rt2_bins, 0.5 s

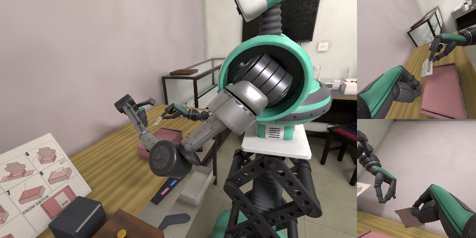R 507 -93 185, 78 52 -35, 47 -11 88, 0, tips 16 40 124, 17 50 125, 6 45 62, -10 43 56, -22 42 51. L 543 29 187, 2 -22 -98, -48 85 -20, 0, tips 15 -41 124, 21 -51 126, 4 -49 125, -12 -51 121, -28 -90 109. Base. Camera 6 655 563, 44 -80 -41, -89 -44 -10

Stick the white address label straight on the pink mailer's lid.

0 110 142 98 127 128 161 255 128 128 128 128 128 128 128 128 128 128 128 128 128 128 128 134 120 107 121 129 117 255 128 128 128 128 128 128 128 128 128 128 128 128 128 128 128 128 128 128
